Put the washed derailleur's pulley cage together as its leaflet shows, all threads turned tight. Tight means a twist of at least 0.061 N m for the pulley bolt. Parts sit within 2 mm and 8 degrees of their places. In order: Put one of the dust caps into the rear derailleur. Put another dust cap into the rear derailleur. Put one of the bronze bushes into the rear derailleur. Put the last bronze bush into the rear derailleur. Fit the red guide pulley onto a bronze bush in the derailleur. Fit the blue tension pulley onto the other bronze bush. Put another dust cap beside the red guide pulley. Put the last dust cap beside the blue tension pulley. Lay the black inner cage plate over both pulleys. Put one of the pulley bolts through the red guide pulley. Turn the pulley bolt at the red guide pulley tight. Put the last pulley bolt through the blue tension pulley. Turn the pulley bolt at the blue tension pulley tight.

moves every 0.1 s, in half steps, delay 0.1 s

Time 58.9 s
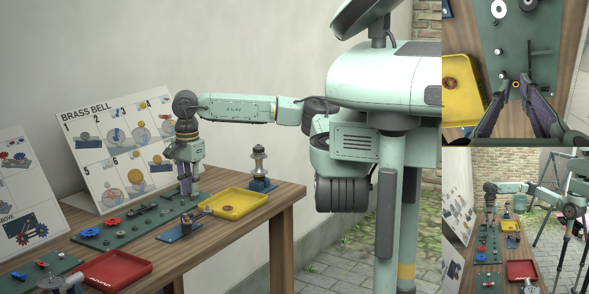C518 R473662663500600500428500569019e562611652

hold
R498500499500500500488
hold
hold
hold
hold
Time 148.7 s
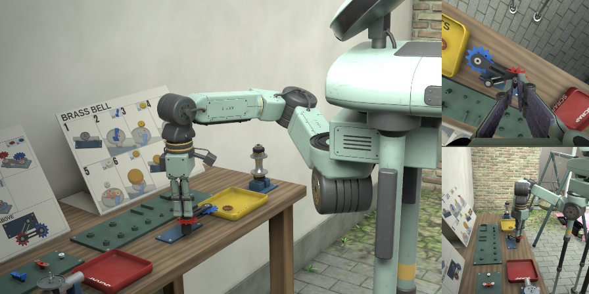C518 R472649600500600500453500412007e547600648

R505500504500624500500
R505500503500626500500e514474493
R506500501500626500500e510490498
R506500501500624500500e506502501
R505500498500624500500e504506502
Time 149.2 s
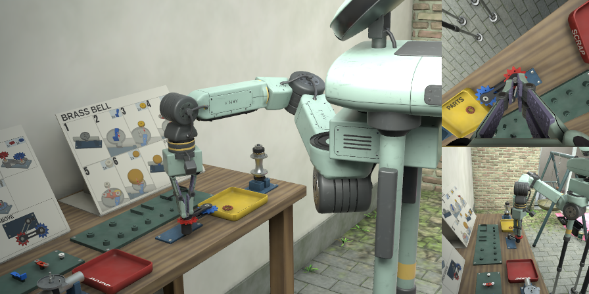C518 R473649600500600500400500492007e551594647

R506500496500624500500e504498500
R504500495500622500500e501504503
R504500495500624500500e503496499
R503500493500626500500e499504502
R502500492500626500500e497502501
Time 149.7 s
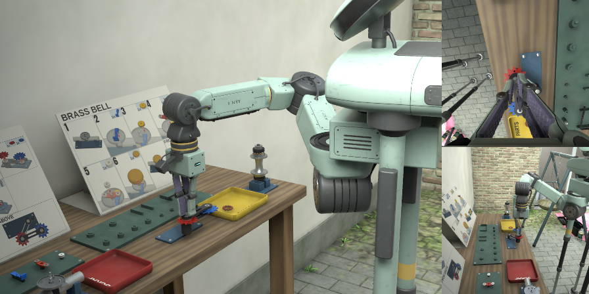C518 R475650600500600500457500590007e552594647

R499500493500626500500e496502500
R499500493500622500500e494502499
R496500494500624500500e495492496
R496500494500626500500e492498498
R494500495500624500500e490508502
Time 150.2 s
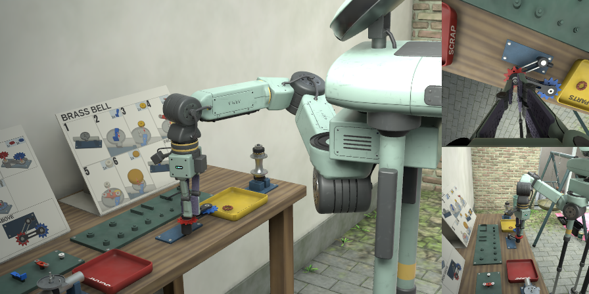C518 R475650598500600500561500579007e551593647

R493500497500626500500e491504500
R493500497500626500500e491506500
R492500498502628501500e495490496
R493500501502620501500e498486495
R495500502500606500500e497492497
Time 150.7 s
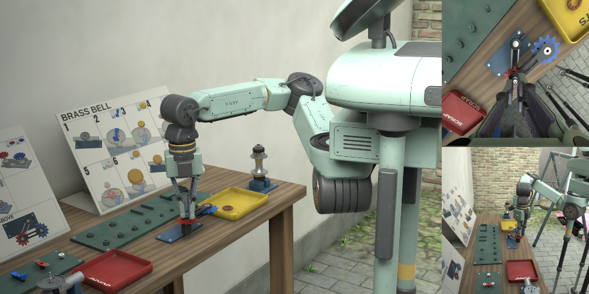C518 R473650597500600500600500491007e549593646

R495500502500584500500
R497500501500552500500
hold
hold
hold
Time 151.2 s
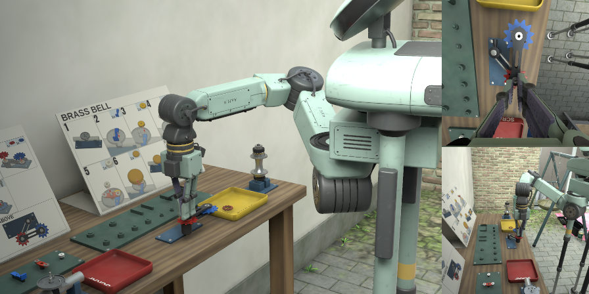C518 R473650597500600500583500444007e549591645

R503500499500468500510e495520506
R503500499500436500508
R505500498500404500500
R505500498500388500500
R506500501500378500500e486558516
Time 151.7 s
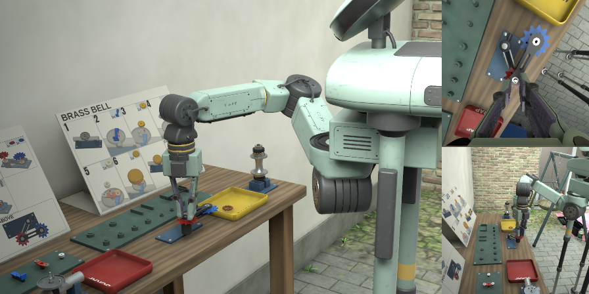C518 R474649597500600500600500502015e548598648

R505500503500376500500e495536511
R506502505500376500500e502518505
R506500505500376500500e506500501
R505500504500376500500e504506502
R502500505500376500500e507494499
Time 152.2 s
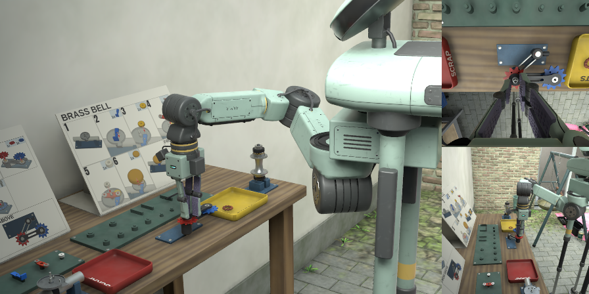C518 R475650598500600500545500589015e548604650

R501500507500372500500e504506502
R498500508500372500500e504498500
R497500505500376500500e500502500
R497500505500376500500e503490497
R496500505500376500500e497504501
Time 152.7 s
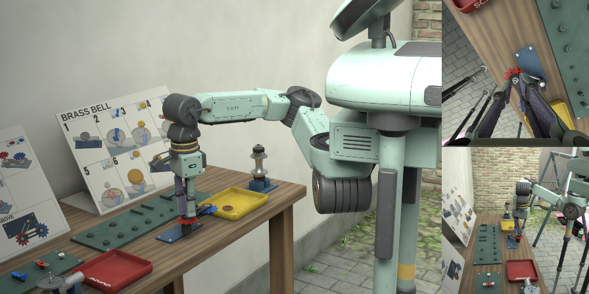C518 R475650600500600500440500580015e549604650

R494500504500374500500e498496499
R493500501500374500500e493506501
R495500502500374500500e496496498
R493500501500374500500e494502499
R494500499500374500500e495496497
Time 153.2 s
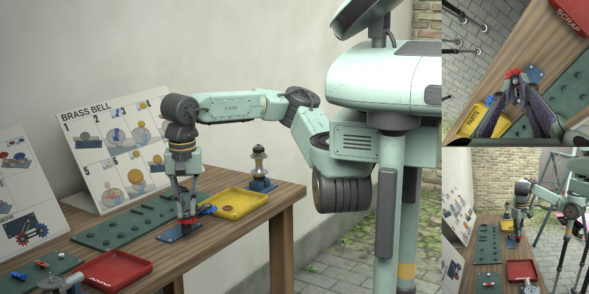C518 R473650600500600500402500483015e547604650

R493500497500374500500e489506499
R495500496500374500500e495494497
R496500494500376500500e492500498
R498500495500380500500e495490496
R498500495500392500500
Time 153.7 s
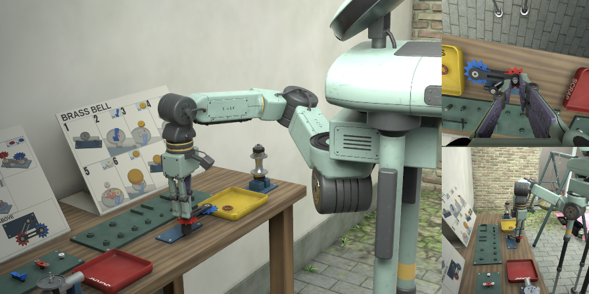C518 R472650599500600500471500404015e546603649

R500500496500420500485
R499500497500480500500
R501500503500544500500
R502500505500590500500e519462493
R504500506500614500500
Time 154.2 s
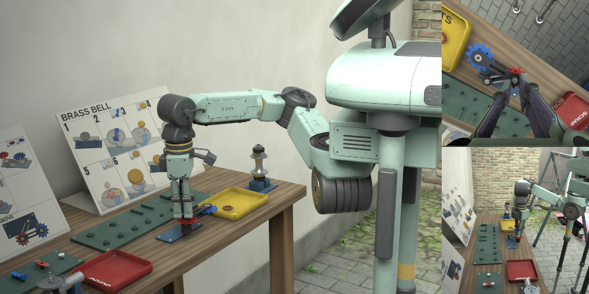C518 R472650599500600500473500404013e546602649

R504500506500624500500
R505500504500626500500e518466491
R505500503500624500500e513480495
R505500503500626500500e509494500
R506500501500626500500e510492498
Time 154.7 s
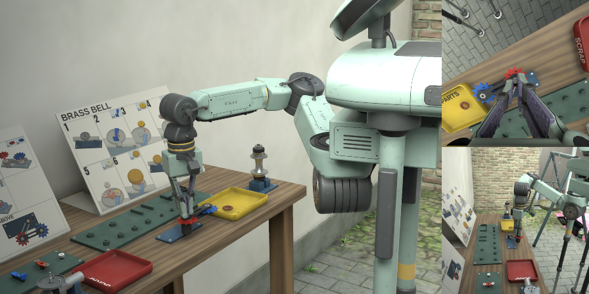C518 R473650600500600500400500492007e550594647

R507500499500626500500e505506503
R505500498500624500500e504498500
R506500496500624500500e502502501
R504500495500626500500e502500501
R503500495500624500500e500500500
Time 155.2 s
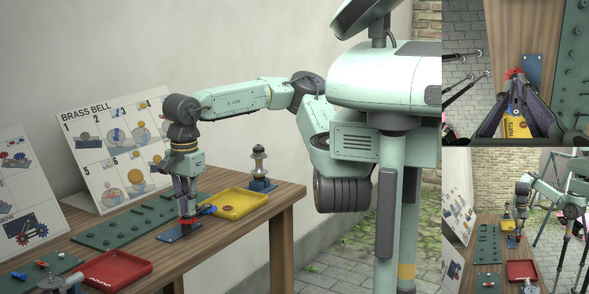C518 R475650600500600500438500579006e552594647

R502500492500626500500e497502501
R501500494500624500500e499496497
R499500493500626500500e496502500
R499500493500626500500e495498497
R496500494500624500500e494500499
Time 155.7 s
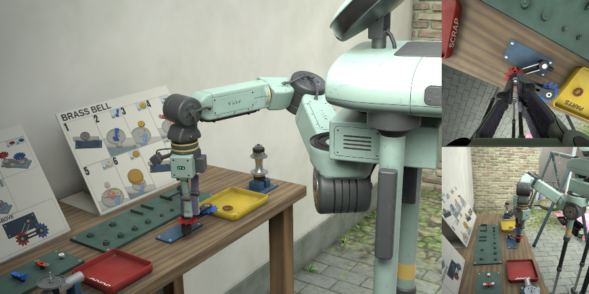C518 R475650598500600500543500590006e551594647

R496500494500626500500e492500498
R494500495500626500500e494496499
R493500497500624500500e491502500
R492500498500624500500e495496497
R494500499500624500500e494502499
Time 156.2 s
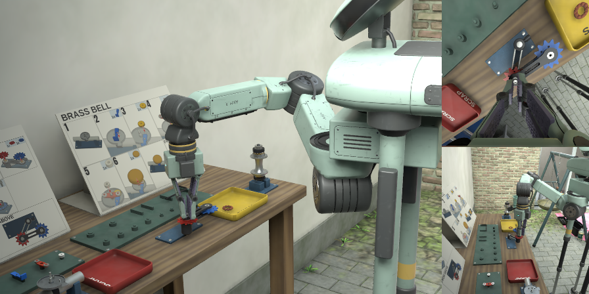C518 R474650597500600500600500503006e549594646

R493500501500608500500e497494497
R496500500500586500500
R497500501502550501500
hold
hold
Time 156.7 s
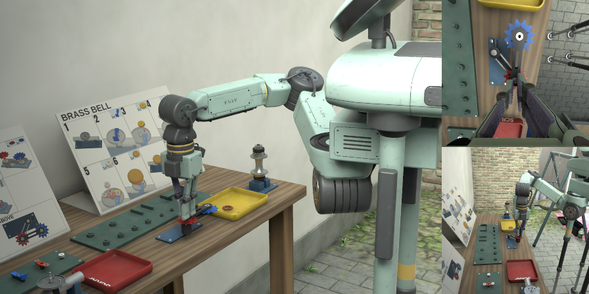C518 R473650597500600500583500444006e549590645

hold
R501500498500470500510
R503500497500436500509e491534514
R505500498498404499500
R506500501498386499500
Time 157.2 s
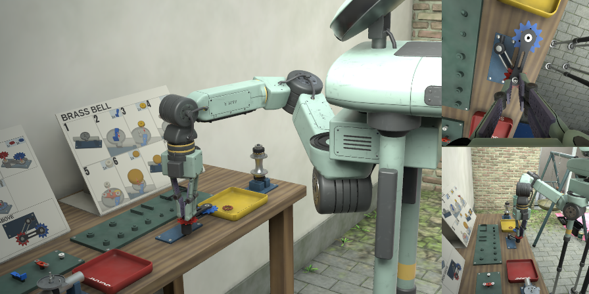C518 R473650597500600500598500480015e548596647

R506500501500378500500
R506500501500374500500
R505500503500374500500e497522505
R505500504500378500500e509494500
R504500506500374500500e509494500
